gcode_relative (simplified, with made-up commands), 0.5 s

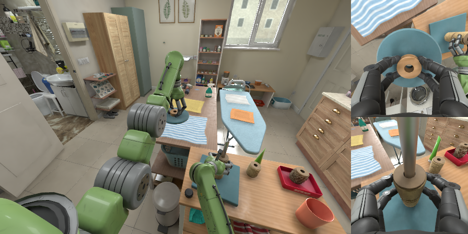R 625 -55 160, 79 -34 -51, -40 -92 0, 54, tips 19 -34 146, 18 36 146, -18 35 146, -18 -34 146. L 686 229 379, 0 -1 -100, -38 -93 1, 33, tips 19 24 146, 18 -26 146, -18 -25 146, -18 24 146. Camera 119 30 749, 79 27 -56, 33 -95 0

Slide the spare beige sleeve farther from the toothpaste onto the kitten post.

T1 G91 G1 X-0.4 Y0.1 Z-0.1 A-0.2 B0.0 C2.7 S57.9
T1 M100 (thumb) 0.2 -16.3 2.7
T1 M100 (index) 0.0 22.2 4.4
T1 M100 (middle) 0.0 22.3 4.5
T1 M100 (ring) 0.0 -22.9 4.9
T2 G91 G1 X0.0 Y0.0 Z0.0 A0.0 B0.0 C0.0 S18.1
